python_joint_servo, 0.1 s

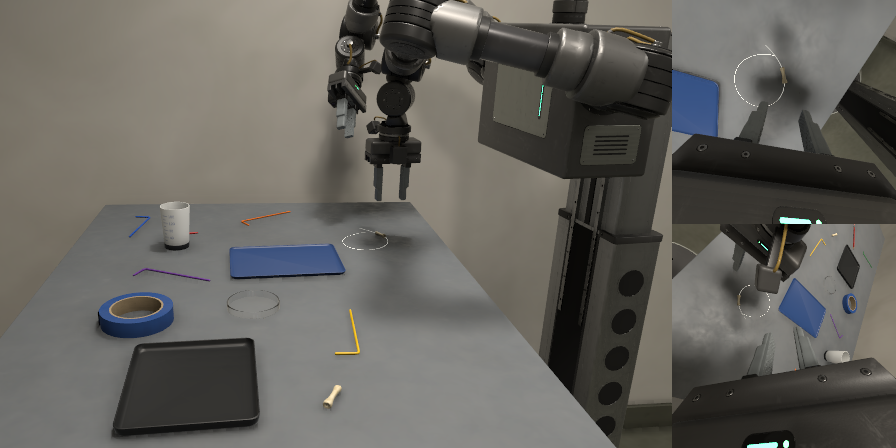R joints 134 -1 137 132 75 13 -154, 437 -225 1081, 20 66 -73, 62 49 61, 28. L joints 104 -16 -104 102 -70 10 -61, 365 -94 958, 0 0 -100, -100 -1 0, 44. Torso joints 748. Base. Camera 791 1143 1317, -23 -92 -31, -97 23 3
right.servo_j([2.334, -0.026, 2.394, 2.307, 1.307, 0.234, -2.680])
right.gripper.move(0.028)
left.servo_j([1.823, -0.280, -1.807, 1.776, -1.220, 0.173, -1.071])
left.gripper.move(0.044)
torso.move(0.748)
base.move(0.000, 0.000, 0.000)

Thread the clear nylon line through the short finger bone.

finish()
